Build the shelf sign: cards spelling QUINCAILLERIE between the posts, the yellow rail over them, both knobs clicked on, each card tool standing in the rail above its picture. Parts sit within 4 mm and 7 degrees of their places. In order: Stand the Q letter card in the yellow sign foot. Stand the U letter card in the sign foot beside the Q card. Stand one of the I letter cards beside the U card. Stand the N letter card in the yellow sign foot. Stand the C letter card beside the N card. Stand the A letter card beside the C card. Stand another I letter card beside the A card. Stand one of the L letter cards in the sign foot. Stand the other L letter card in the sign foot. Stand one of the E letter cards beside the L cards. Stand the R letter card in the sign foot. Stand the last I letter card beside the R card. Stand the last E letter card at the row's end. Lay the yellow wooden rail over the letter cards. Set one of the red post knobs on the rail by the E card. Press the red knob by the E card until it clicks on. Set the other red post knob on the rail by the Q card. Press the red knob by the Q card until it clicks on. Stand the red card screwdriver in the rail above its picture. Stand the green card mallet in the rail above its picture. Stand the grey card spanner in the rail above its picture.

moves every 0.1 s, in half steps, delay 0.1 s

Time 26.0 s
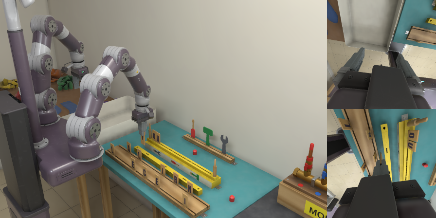C525 R472717645496600502576502564003e451607604 L389679699500600500564500423094e369582646

R596508543512500492500
R579520544512500492500
R558532542512500492500
R533536529
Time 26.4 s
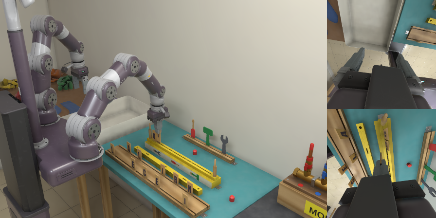C525 R490721654500600509576495564003e460615606 L389679699500600500564500423094e369582646

R513532514507500497500
R499522503
R497512499
R499504498
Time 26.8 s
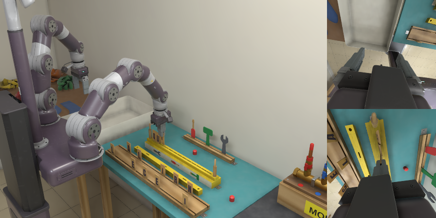C525 R493726657501599513576491564003e463621608 L388679699500600500564500423094e369582646

hold
hold
hold
hold
R499502498
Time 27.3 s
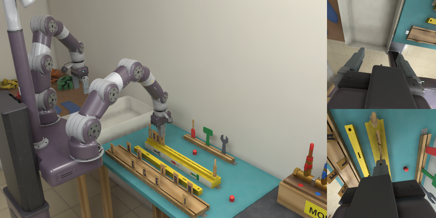C525 R493727657501599513576491564003e463622609 L389679699500600500564500423094e369582646

R497508499
R497508499
R499506498
R495506494
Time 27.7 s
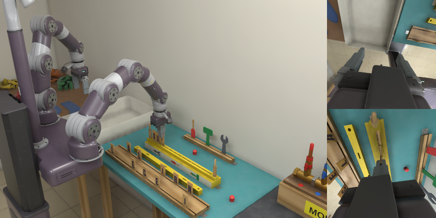C525 R493728657502599513576490564003e463622609 L388679699500600500564500423094e369582646

R491504489
R495506489
R506506493
R506506495496500502500
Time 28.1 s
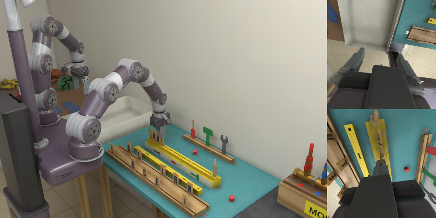C525 R492729657502599514576490564003e463622609 L389679699500600500564500423094e369582646

R504508498494500501500
R501514506483500501500
R500520511477500502500
R501514506483500501500
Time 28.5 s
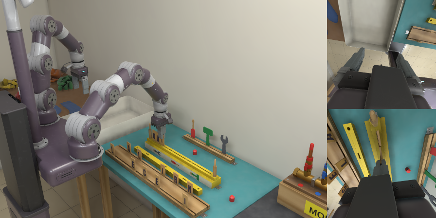C525 R493731658500600505576496565003e464626611 L388679699500600500564500423094e369582646

hold
R497500499
hold
R499500498500500500525
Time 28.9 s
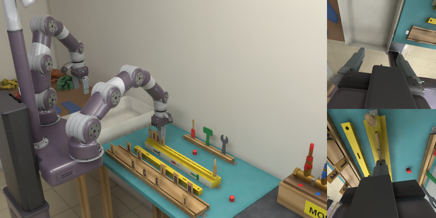C525 R493732659500600500576500565003e463630614 L388679699500600500564500423094e369582646

hold
R501494497
R501474497
R502456490
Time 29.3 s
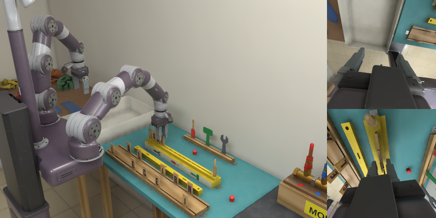C525 R493732659500600500576500565028e463630614 L389679699500600500564500423094e369582646

R510456467
R517472440
R527490413
R533502398
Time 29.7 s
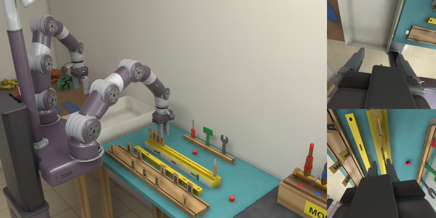C525 R495724650500600500576500565028e464623609 L388679699500600500564500423094e369582646

R534506391
R536508388
R536508388
R535508386
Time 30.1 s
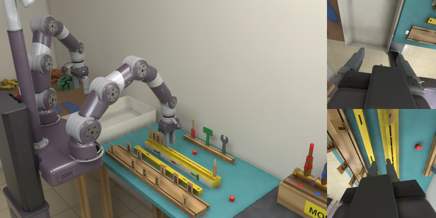C525 R503726628500600501576500565028e469616598 L389679699500600500564500423094e369582646

R535508386
R536508388
R534508389
R536508388
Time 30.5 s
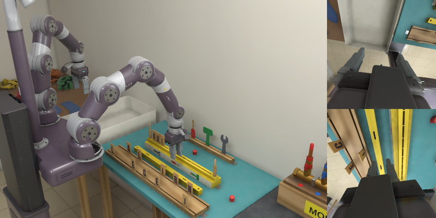C525 R510728605500600501576500565028e476613586 L389679699500600500564500423094e369582646

R536508388
R536508388
R534508391
R531508398
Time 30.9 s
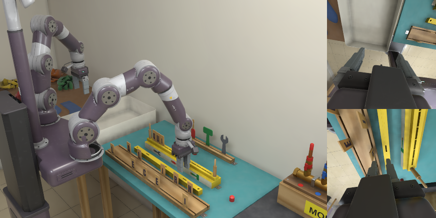C525 R517730583499600501576500565028e482613572 L389679699500600500564500423094e369582646

R524504421
R516502447
R509502470
R504500485
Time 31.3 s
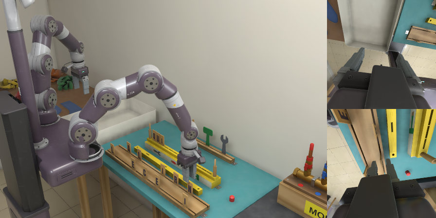C525 R522731568500600501576500565028e485615562 L389679698500600500564500423094e369582646

R501498493
hold
hold
hold
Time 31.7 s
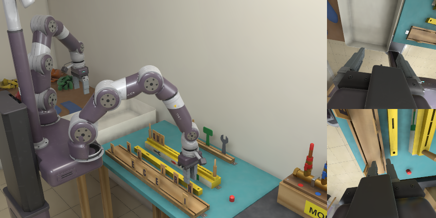C525 R522731567500600500576500565028e486615561 L389679699500600500564500423094e369582646

hold
R498514501
R497528499
R497532499
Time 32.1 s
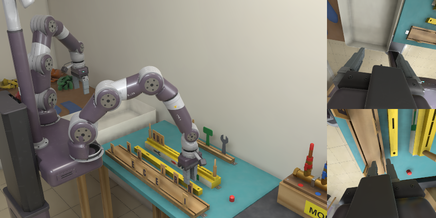C525 R522733567500600500576500565028e486616561 L389679699500600500564500423094e369582646

R497526499500502500500
R500516500
R499508498
R497502499
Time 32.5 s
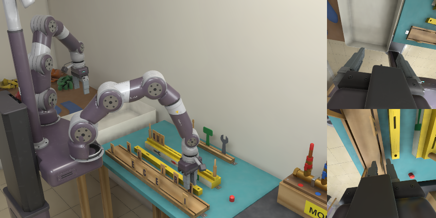C525 R523738567500600500577500564028e488620562 L389679699500600500564500423094e369582646

hold
hold
R500498500500500500472
hold
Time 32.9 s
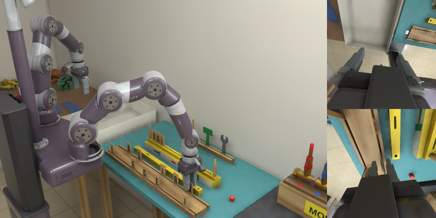C525 R522738567500600500577500564028e489620562 L389679699500600500564500423094e369582646

hold
hold
R497494499
R497472499
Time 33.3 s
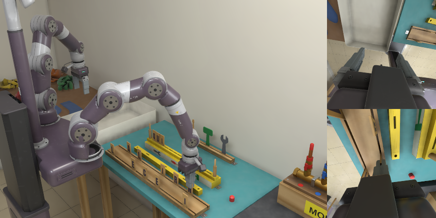C525 R523738567500600500577500564003e489621562 L389679699500600500564500423094e369582646

R498446501
R495418509
R489404525
R481418556503500501500
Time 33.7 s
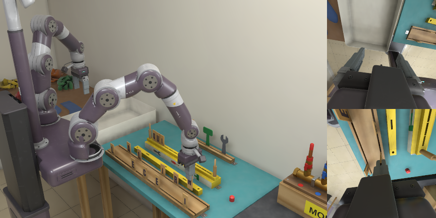C525 R522726568500600500577500564003e484613561 L389679699500600500564500423094e369582646

R473448587
R468478604504498500500
R468496610
R465504614504500500500
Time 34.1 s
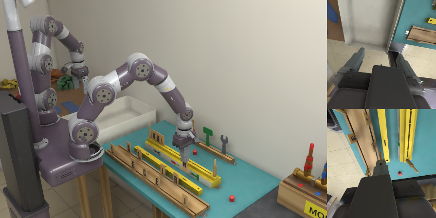C525 R517717586500600502576499565003e476605569 L389679699500600500564500423094e369582646

R465506614506500499500
R465504614506500499500
R466504616506500499500
R466504616506500499500
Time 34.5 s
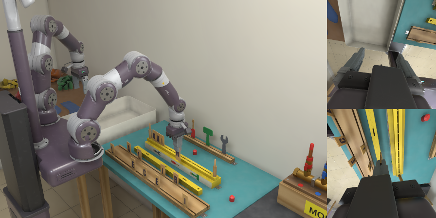C525 R511718609501600504576497564003e473607581 L389679699500600500564500423094e369582646

R463506615506500499500
R465506614507500501500
R467506613509500500500
R466512609508500499500
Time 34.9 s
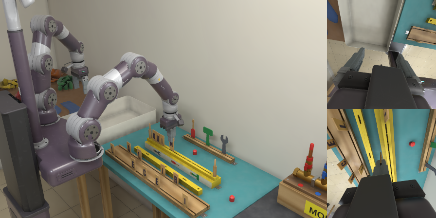C525 R504719633501600507576495564003e469611594 L389679699500600500564500423094e369582646

R469520597508498499500
R476528565508498499500
R487532534506500499500
R494526511
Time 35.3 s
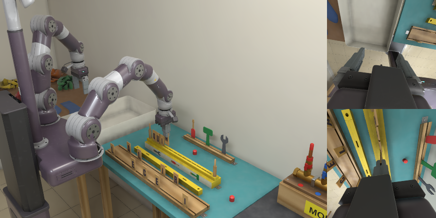C525 R499724650502599511576491565003e465618604 L388679699500600500564500423094e369582646

R498516501503500501500
R499506498
hold
hold
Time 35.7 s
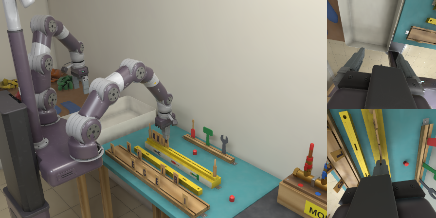C525 R498727651502599513576491564003e466621605 L389679699500600500564500423094e369582646

hold
hold
R499504498
R498508496
R498508496
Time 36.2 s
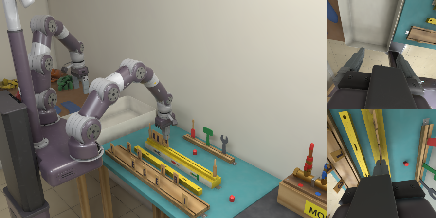C525 R498727651502599513576491564003e466621605 L388679699500600500564500423094e369582646

R498506496
R494506492
R491504489
R497504488
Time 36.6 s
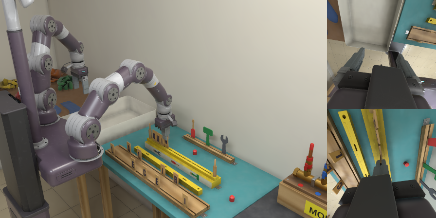C525 R498728651502599513576490564003e466621605 L388679699500600500564500423094e369582646

R506506493
R506506495496500502500
R504508498494500501500
R501514506483500501500
